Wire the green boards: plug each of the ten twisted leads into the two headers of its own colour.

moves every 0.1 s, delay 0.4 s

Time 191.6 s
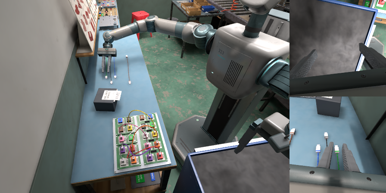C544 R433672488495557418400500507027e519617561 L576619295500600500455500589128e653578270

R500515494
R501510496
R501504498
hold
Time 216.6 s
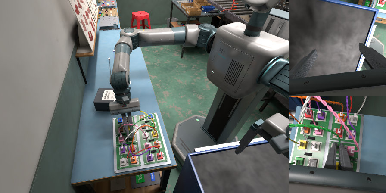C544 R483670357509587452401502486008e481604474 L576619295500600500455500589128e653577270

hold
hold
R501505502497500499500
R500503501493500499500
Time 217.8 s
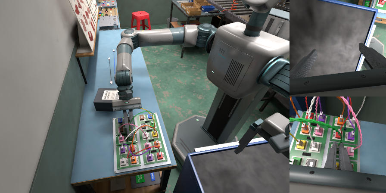C544 R483670358509576435401500486008e482612486 L576619295500600500455500589128e653577270

hold
R501510499
R501514498
R501515498
hold
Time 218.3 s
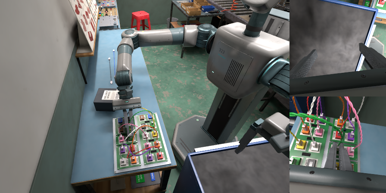C544 R483670358509574433401500485008e482612488 L576619295500600500455500589128e653577270

R500507499
R500503500501500499500
R500500501500500499500
R500498501
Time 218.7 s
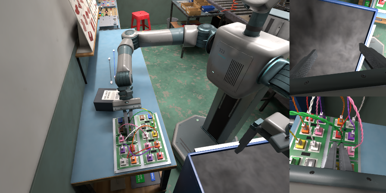C544 R483671358509573433401499486008e482613488 L576619295500600500455500589128e653577270

R500497501
hold
hold
R500497501499500500513
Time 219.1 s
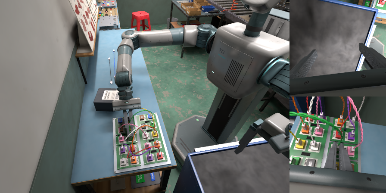C544 R482671358510573433401500485008e482614488 L576619295500600500455500589128e653577270

hold
hold
hold
R501498502
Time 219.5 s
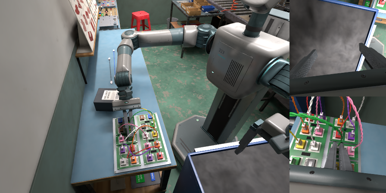C544 R482671358510573433401500485021e482613488 L576619295500600500455500589128e653577270

R500496505
R499488511
R497479520
R496469529
R495461537
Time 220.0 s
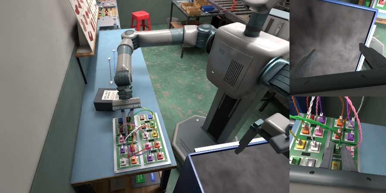C544 R482670358510573432401500485021e482613489 L576619295500600500455500589128e653577270

R494457541500500500500
R493455544
R491458546500500500506e509480540
R486462549
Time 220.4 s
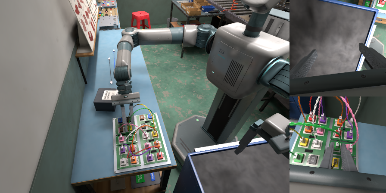C544 R481663365510573432401500486021e483609497 L576619295500600500455500589128e653577270

R482470553499500500500
R477478557499501500500
R476487559498501499500
R478497560497502499500
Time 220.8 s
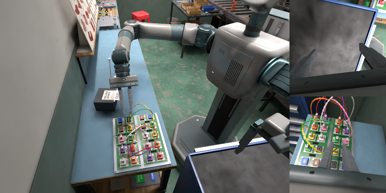C544 R479649380510573432401500486027e486602512 L576619295500600500455500589128e653577270

R481508561496502499500
R484516561495503500500e529513552
R486521562495503500500e532512551
R487523562495503500500e533511547
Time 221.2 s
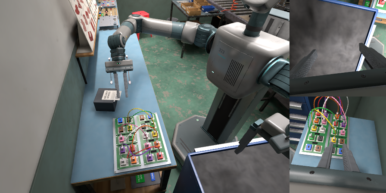C544 R471642399509571431401500487027e493603528 L576619295500600500455500589128e653577270

R487524562495503499500e533510543
R486524561495503499500
R484523561496503499500
R480522560496503500500
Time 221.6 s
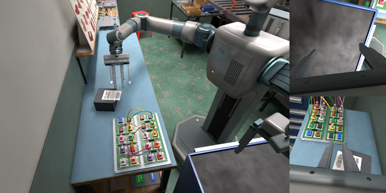C544 R466647420507567426400499490027e504607546 L576619295500600500455500589128e653577270

R476520559496502500500
R472519558497502500500
R470518557497502500500
R469518556497502500500
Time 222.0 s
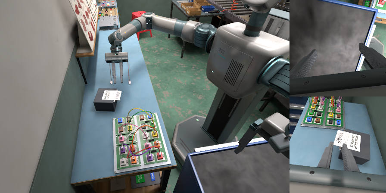C544 R461655441505563422400500494027e515610559 L576619295500600500455500589128e653577270

R471519550497502500500
R476520539
R483520525499501500500
R491518511
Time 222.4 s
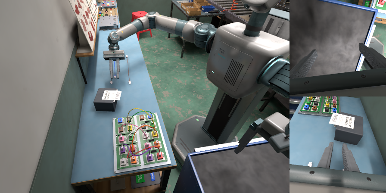C544 R452662461503559420400500496027e520611563 L576619295500600500455500589128e653577270

R496513503500501500500
hold
hold
hold
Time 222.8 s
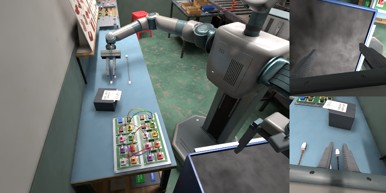C544 R444669473502557418400500498027e519614562 L576619295500600500455500589128e653577270

hold
hold
R501499499
hold
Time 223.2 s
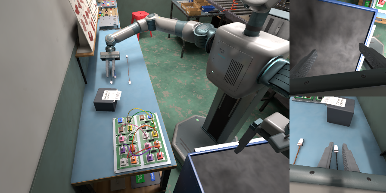C544 R443672474501557418400500498027e519614562 L576619295500600500455500589128e653577270

hold
R502504496
R503509494
R503516491
R503518491500501500500e495503495
R502515492
R501510495
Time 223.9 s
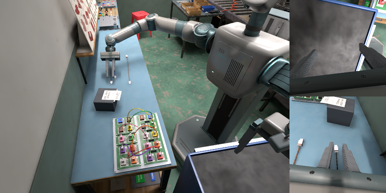C544 R444673473501557418400500499027e519615561 L576619295500600500455500589128e653577270

hold
R501502500
hold
R501499500500500500473
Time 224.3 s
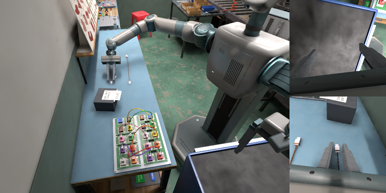C544 R444678470501557418400500499027e518616560 L576619295500600500455500589128e653577270

hold
hold
hold
hold
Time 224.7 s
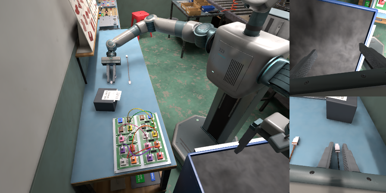C544 R444679470501557418400500499027e517616560 L576619295500600500455500589128e653577270

hold
R502494500
R502489500501500500500
R504481497502502498500
R508477492505504495500
R513476485508506491500
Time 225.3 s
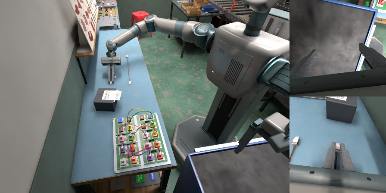C544 R444679470501557418400500499013e517616560 L576619295500600500455500589128e653577270

R518477480511508488500
R521479476513509486500
R522480475514510485500
R522480474514511485500
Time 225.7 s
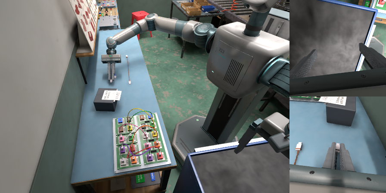C544 R446673467501561421400505503013e519613561 L576619295500600500455500589128e653577270

R523479473514511485500
R524477469514511485500
R526474465514511485500
R528471459514511484500e471484467 Le498500500
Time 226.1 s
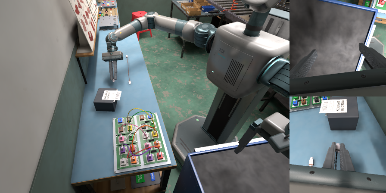C544 R453666459504572431404521516013e516610559 L576619295500600500455500589128e653577270

R529468455514511484500
R530467452514511485500
R531466451514511485500
R531467451514511485500
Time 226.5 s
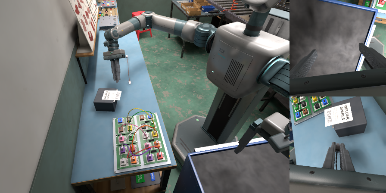C544 R461658447509581442412534533013e509606552 L576619295500600500455500589128e653577270

R529469452514511485500
R524476455514511485500e473475439
R518485459514511484500
R509497464514511484500
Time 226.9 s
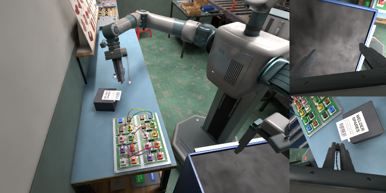C544 R470647431518587454424542550013e497599536 L576619295500600500455500589128e653577270

R502507469514511485500
R497513471514511485500
R496516473514511485500
R496516472514511485500
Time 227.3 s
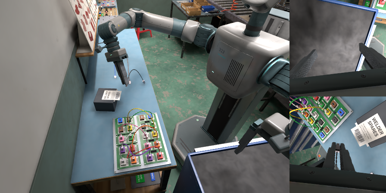C544 R476641416530589466440545566013e489592517 L576619295500600500455500589128e653577270

R495517473515511485500
R495516472514511486500
R495516473514511486500
R497516474514511487500
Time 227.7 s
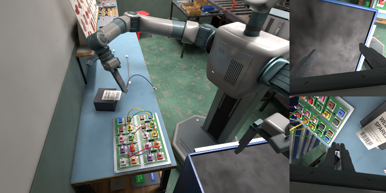C544 R475646406543587476458543580013e484593499 L576619295500600500455500589128e653577270

R498517475514510490500
R501518477513509497500
R505519480513507504500
R509519483512505511500
